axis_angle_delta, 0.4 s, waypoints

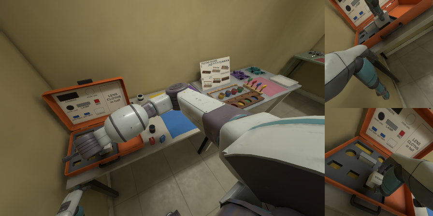R 572 100 895, 1 -1 -100, 99 -14 1, 41, tips 21 27 153, 30 88 155, 6 89 154. L 368 258 804, 0 1 -100, -99 12 0, 119, tips 21 14 152, 30 -130 154, 6 -130 154. Base. Head -32 45. Camera 132 -43 1523, 60 -38 -71, -53 -85 0

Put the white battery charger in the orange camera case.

right position: 0.0 0.0 -1.1; gripper: 2.6; thumb: 0.1 1.6 -0.3; index: 0.0 -1.0 -0.2; middle: 0.0 -0.5 -0.1
left position: 0.0 0.0 0.0; middle: 0.0 0.0 0.0
base: 0.0 0.0 0.0
